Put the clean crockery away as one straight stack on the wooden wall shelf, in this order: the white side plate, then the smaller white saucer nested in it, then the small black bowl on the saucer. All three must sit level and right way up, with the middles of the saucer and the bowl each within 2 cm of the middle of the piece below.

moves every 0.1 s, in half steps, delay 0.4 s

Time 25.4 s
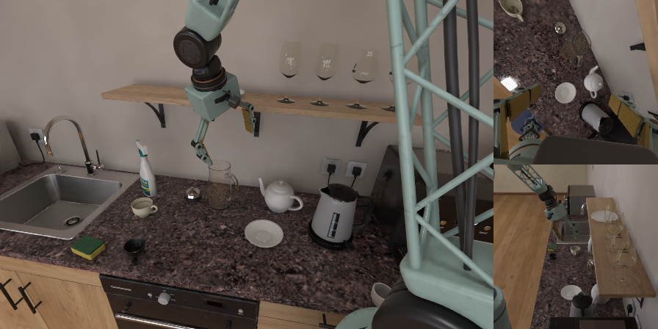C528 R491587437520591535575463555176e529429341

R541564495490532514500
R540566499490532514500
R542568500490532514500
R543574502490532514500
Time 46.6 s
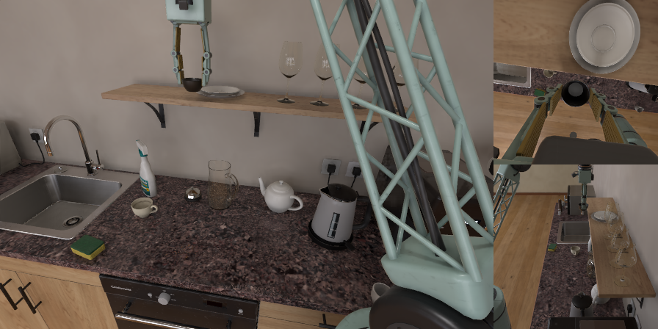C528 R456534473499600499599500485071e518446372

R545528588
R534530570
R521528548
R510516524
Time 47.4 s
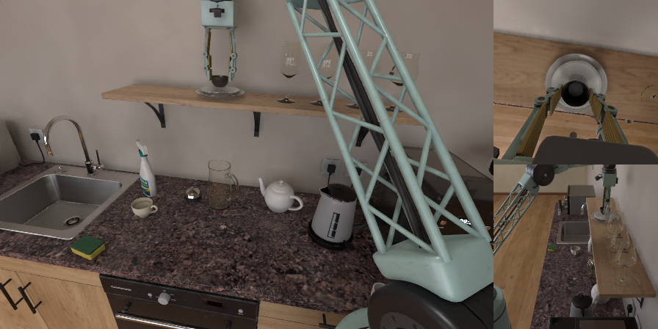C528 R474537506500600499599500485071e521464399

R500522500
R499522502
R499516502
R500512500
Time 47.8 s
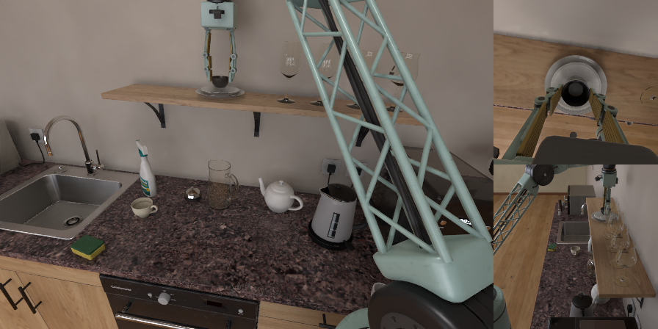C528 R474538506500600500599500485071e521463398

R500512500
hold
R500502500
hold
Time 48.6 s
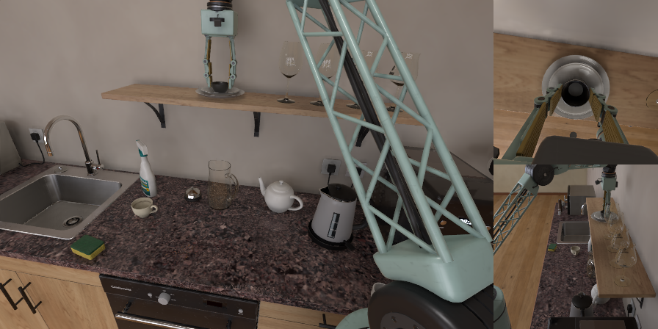C528 R474543506500600500599500485071e521463398

R500502500
hold
hold
hold
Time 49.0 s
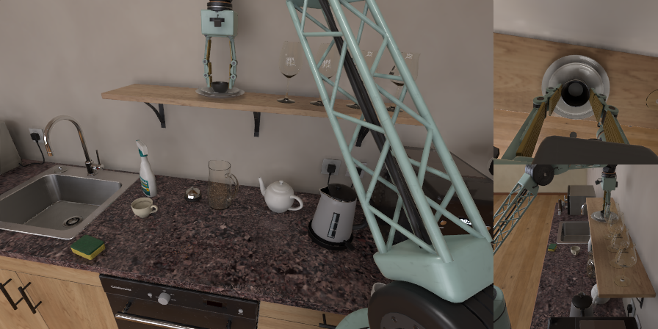C528 R474543506500600500599500485087e521463398

hold
R500490500
R501472498
R498452487
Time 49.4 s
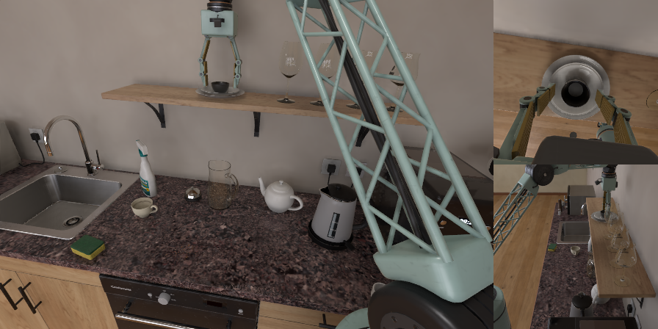C528 R474543506500600500599500485110e521463398

R496438472
R492436450
R489446430
R489460416
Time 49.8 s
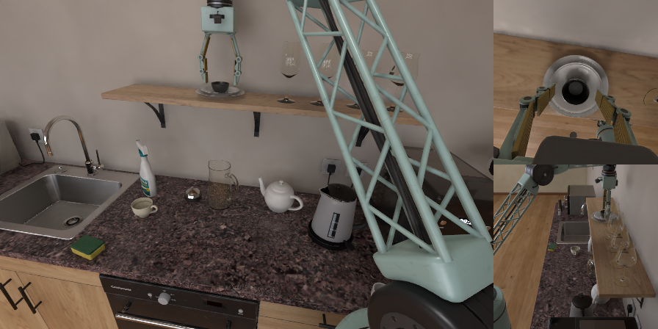C528 R474538505500600500599500485110e521462397

R487472411
R486484413
R487490415
R489494430
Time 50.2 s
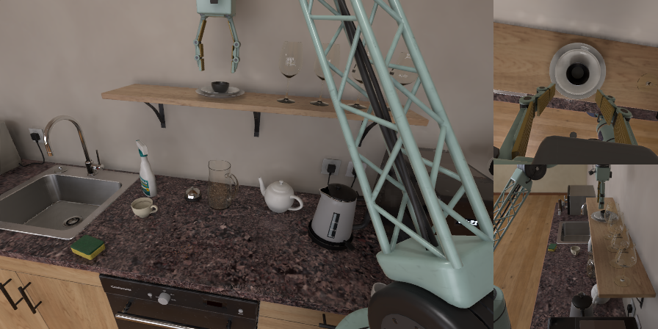C528 R472526491500600501599500485110e523452384

R494496450
R495500474
R499502489
hold
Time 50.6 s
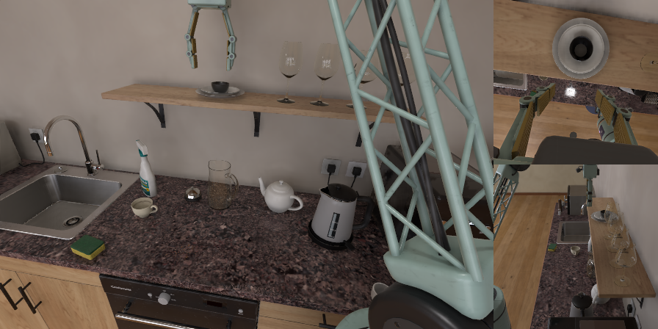C528 R469523473500600501599500485110e526441369

hold
hold
hold
hold
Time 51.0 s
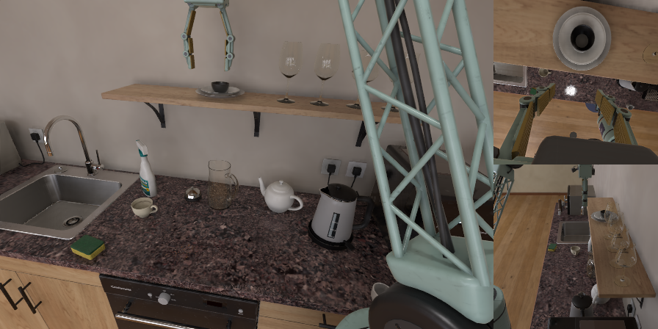C528 R469524469500600501599500485110e527440366

hold
hold
hold
hold
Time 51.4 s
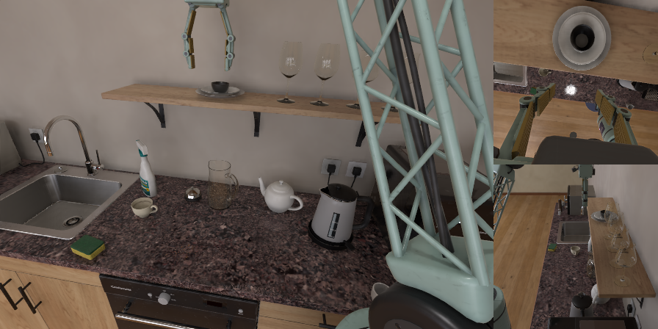C528 R469523469500600500599500485110e526440366

hold
hold
hold
hold
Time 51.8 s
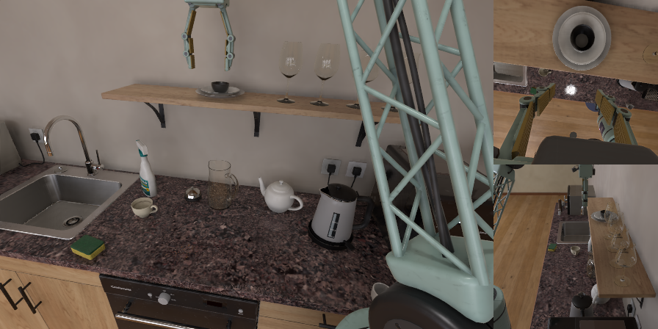C528 R469523469500600500599500485110e526440366

hold
hold
hold
hold
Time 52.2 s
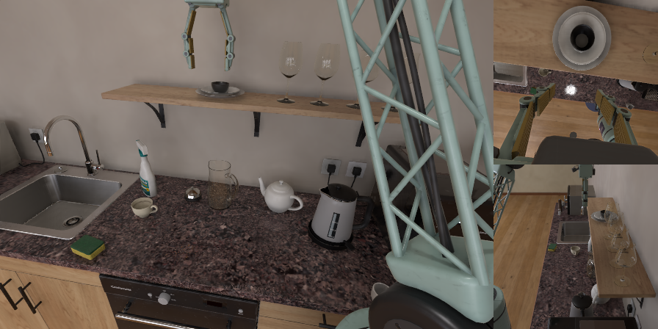C528 R469524469500600500599500485110e526440366

hold
hold
hold
hold
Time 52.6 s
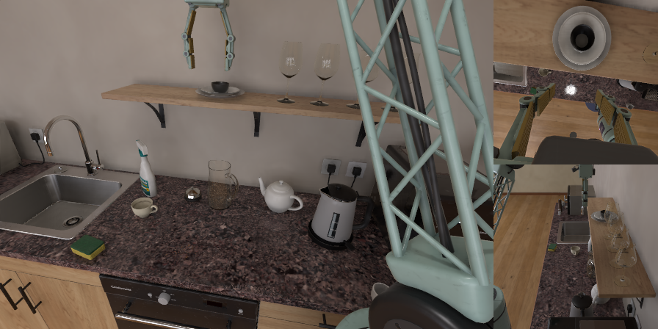C528 R469524469500600500599500485110e526440366

done
